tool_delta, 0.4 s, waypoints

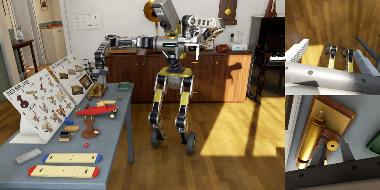R -326 550 1640, 0 100 0, 80 1 60, 33. L 257 307 1363, 0 100 0, -93 0 37, 110. Base. Camera 612, -1 37 93, 100 3 0

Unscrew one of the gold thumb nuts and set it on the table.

R500500500500500513479 L500500500 B500500500
